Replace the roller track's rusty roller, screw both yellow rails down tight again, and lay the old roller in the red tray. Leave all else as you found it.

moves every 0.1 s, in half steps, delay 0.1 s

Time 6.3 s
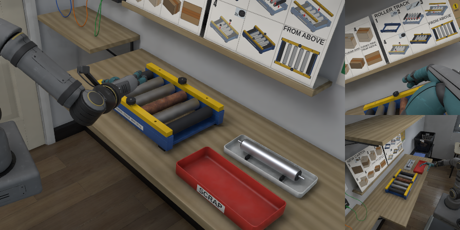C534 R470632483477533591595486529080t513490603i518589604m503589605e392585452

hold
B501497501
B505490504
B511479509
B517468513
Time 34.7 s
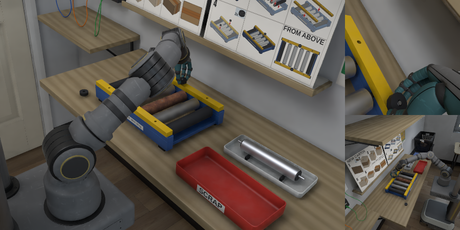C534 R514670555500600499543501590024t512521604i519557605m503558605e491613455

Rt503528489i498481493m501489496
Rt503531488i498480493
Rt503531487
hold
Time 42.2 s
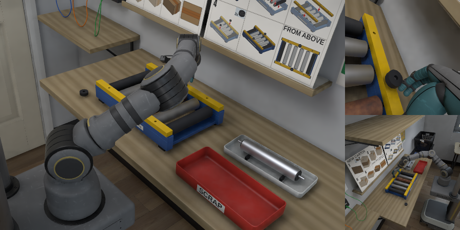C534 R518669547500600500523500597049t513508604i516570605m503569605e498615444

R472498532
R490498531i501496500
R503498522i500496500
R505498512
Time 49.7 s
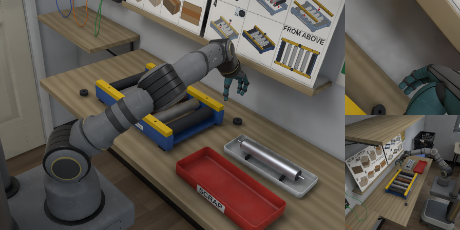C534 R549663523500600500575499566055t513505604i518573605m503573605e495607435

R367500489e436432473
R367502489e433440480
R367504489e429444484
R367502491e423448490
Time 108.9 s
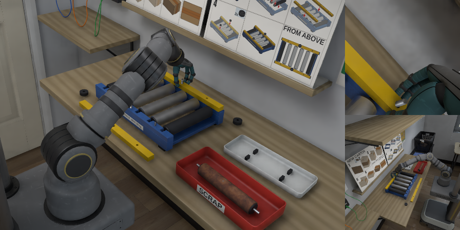C534 R514673556501600498576500565028t513517605i518558606m503559605e486613460

R462438462t500492500m500510500
R437454441i500505500
R418474426
R407492417500500502500e456428428
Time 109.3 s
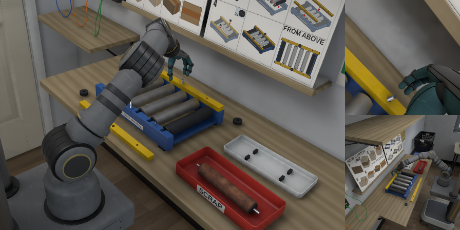C534 R507663549501600499576500565054t513505604i518573605m503573605e482602451

R403498411e446432427
R403500411500500502500e434438429
R405500413e420442434
R418502424
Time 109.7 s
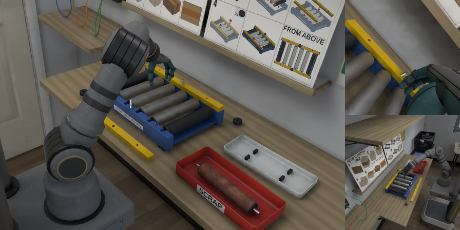C534 R492662537501600500575499566055t513505604i518573605m503573605e475593442

R430500436
R441500447e416470458
R443502449e444482459
R443506447498500502500
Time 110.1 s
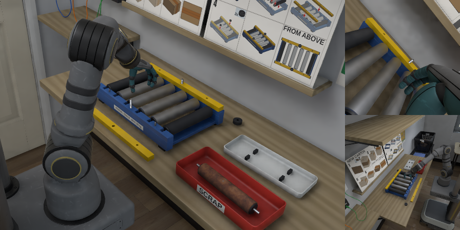C534 R479662525501600500575499566055t513505604i518573605m503573605e460586433

R441504443
R435502439
R426508432502500502500
R431530438
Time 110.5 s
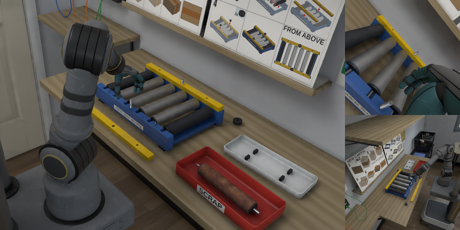C534 R467663514500600499576500566055t513505604i518573605m503573605e464586423

R450564455
R473584475
R489580491
R498556496
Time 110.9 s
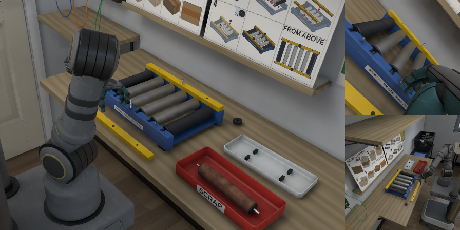C534 R458674507500600500576500565055t513505604i518573605m503573605e460585425

hold
R502510500
hold
hold
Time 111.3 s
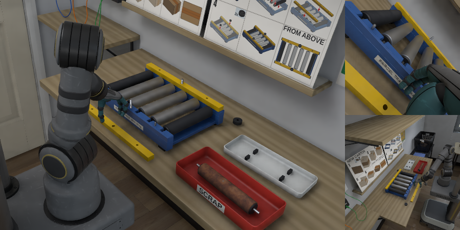C534 R458679507500600500576500565055t513505604i518573605m503573605e457585427

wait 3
R502500500
hold
hold
R502510500t500507500i500494500m500495500
R502520500500498500500
R502528502m500495500
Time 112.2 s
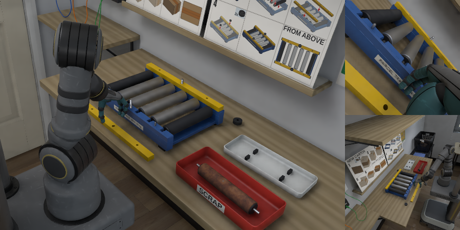C534 R458680507500600500576500565050t513508604i518570605m503571605e456584427

R502530502t500505500i500495500m500495500
R502530500t500504500i500495500m500495500
R502530500500498500500t500504500i500495500m500495500
R502528500t500504500i500495500m500495500
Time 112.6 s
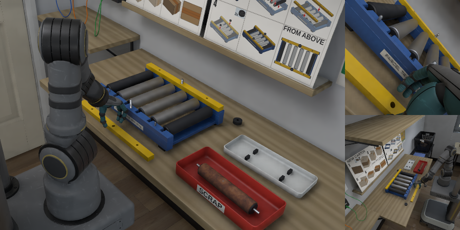C534 R458686507500600500575500566038t513514604i518564605m503565605e448584431

R502526500t500504500i500495500m500495500
Rt500504500i500495500m500495500
R502508500500502500500t499504500i500495500m500495500
Rt499504500i500495500m500495500
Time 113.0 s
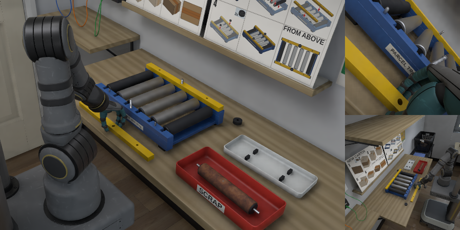C534 R458690507500600500574500567028t513518604i518559605m503559605e440585434

R502500500500500500500t500504500i500495500m500495500
Rt500504500i499500500m500495500
Rt501500500i500499500m501500500
Rt500505499i500497499m500499499
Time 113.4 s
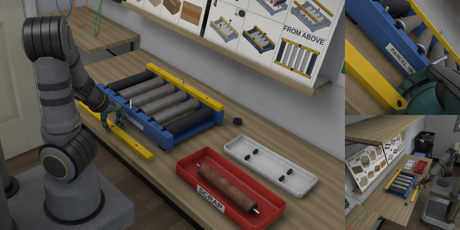C534 R458690507500600500575500567022t513521605i518555605m504556605e439585435

Rt501509497i500493498m500498498
Rt501512497i500492498m500496499
Rm500496499
Rt501511497
Ri499492498m500496499
R502496500
R502492500
R502478500
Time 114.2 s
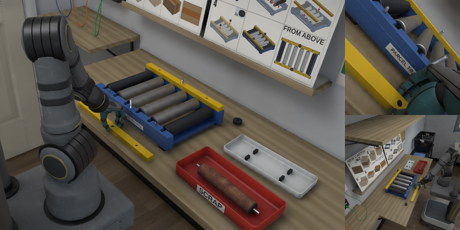C534 R458690507500600500575500567019t513522604i518554605m503555605e439585435

R502462500
R502450500e586496463
R504446500e582500464
R504460500
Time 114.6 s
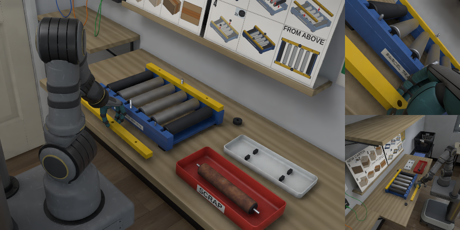C534 R458685507500600500575500567019t513522604i517554605m503555605e449584431

R502478500
hold
hold
hold
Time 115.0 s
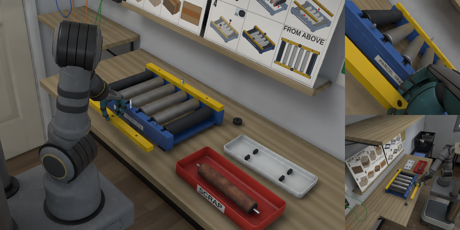C534 R459680507500600500575500567019t513522604i517554605m503555605e456584427

R500476500
R500452500500500498500
R506422504500502498500
R515412509498502496500
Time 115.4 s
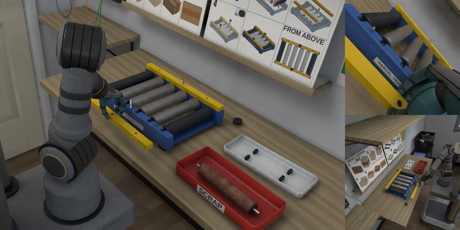C534 R458677507500600500575500567019t513522604i517554605m503555605e459585426

R527428523
R540456534
R548484541t500511498m500496498e469492520
R550498543e455488526
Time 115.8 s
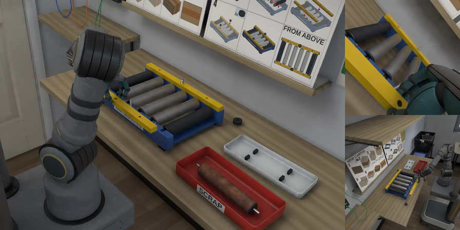C534 R462664510502600499575499566019t513522604i517554605m503555605e466587423

R548506539e448488531
R542506536e452492531
R529504524
hold
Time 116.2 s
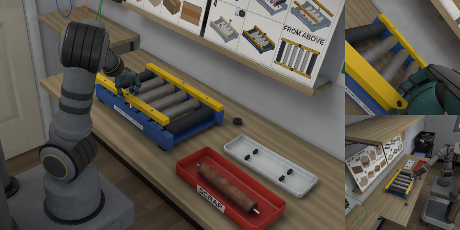C534 R470665517502600498575500566019t512522605i517554605m503554605e458585428

hold
R502498500
hold
hold
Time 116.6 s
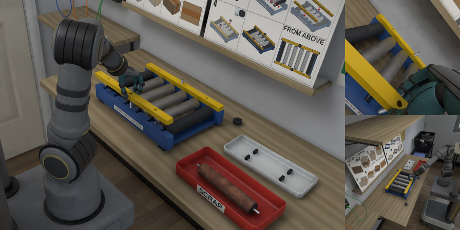C534 R472665519502600499575499566019t512522605i517554605m503554605e456584429

R504500500502500504500
R506500500502500508500
R506504498
R504506498
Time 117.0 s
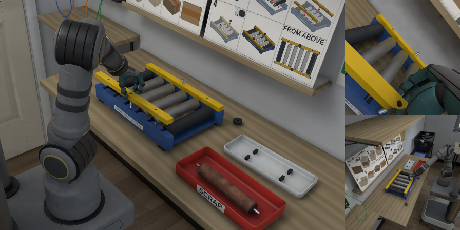C534 R472665519500600500575500566019t512522605i517554605m503554605e457585429

R502510500
R502510500
R502512500
R502512500
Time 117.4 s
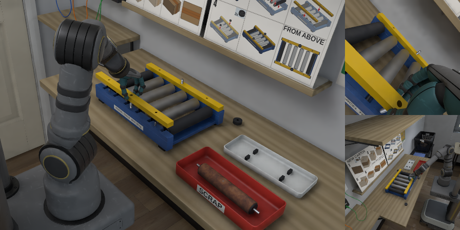C534 R472667519499600500575501566019t512522605i517554605m503554605e456585429

R500512500
R500512500
R500512500
R502512500
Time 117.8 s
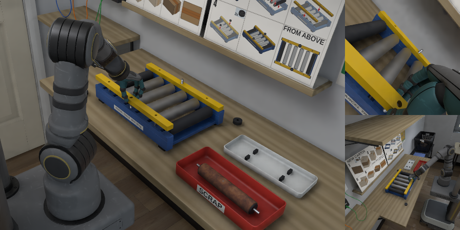C534 R472669519499600500575501566019t512522605i517554605m503554605e452584430

R502508500
R502506500
R502506500
R502508500
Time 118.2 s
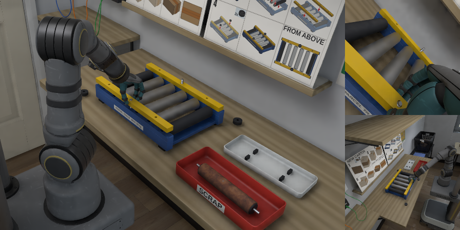C534 R472671519499600500575501566019t512522605i517554605m503554605e445584433

R502510500
R502510500
R502510500
R502512500
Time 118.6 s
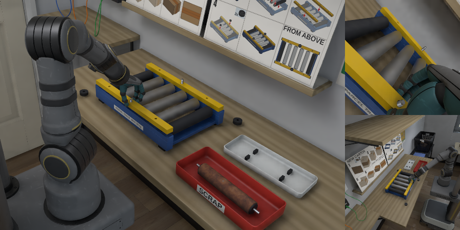C534 R472673519499600500575501566019t512522605i517554605m503554605e441585434

hold
hold
hold
hold
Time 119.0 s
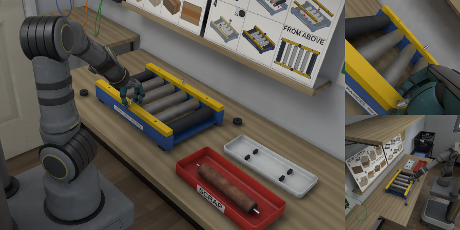C534 R472675519499600500575501566019t512522605i517554605m503554605e439585435

R502500500t500507499i500496499m500498500
Rt500501500i500499500m500499500
Rt500499500i500501500m500501500
Rt500499500i500502500m500502500
R502498498t500498500i500502500m500503500
R502490498t500498500i500503500m500503500
R502474498t500493500i500509500m500508500
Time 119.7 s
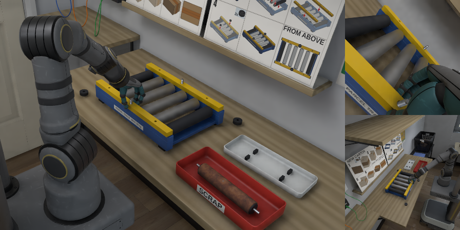C534 R472675519499600500575501566024t512519605i517556606m503557605e439585435

R498458502t500488500i500514500m500513500e592494467
R483444515t501487500i500515500m500515500e581498476
R468438532
R448452545
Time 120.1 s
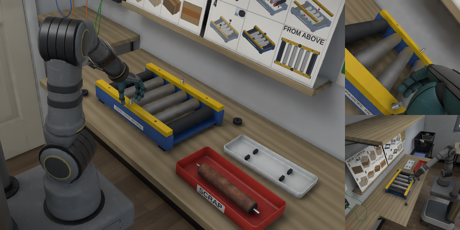C534 R471669519499600500575501566046t512510605i517568606m503568605e450584431

R437474553
R429492560
R422502568
R412506573500500500500
